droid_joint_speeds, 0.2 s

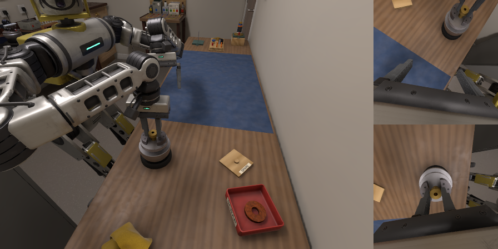R joints 88 50 -81 114 -88 97 142, 400 -188 121, 0 0 -100, -98 -21 0, 27. L joints 65 28 -53 127 -106 99 23, 360 21 160, 20 -40 -90, -90 -45 0, 110. Torso joints 341. Base. Camera 602 -555 502, -19 73 -65, 97 26 1

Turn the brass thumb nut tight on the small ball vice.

[0.01, 0.00, -0.01, 0.00, 0.01, 0.00, 1.52, 1.00, 0.00, 0.00, 0.00, 0.00, 0.00, 0.00, 0.00, 0.00, -0.002, 0.000, 0.000, 0.00]
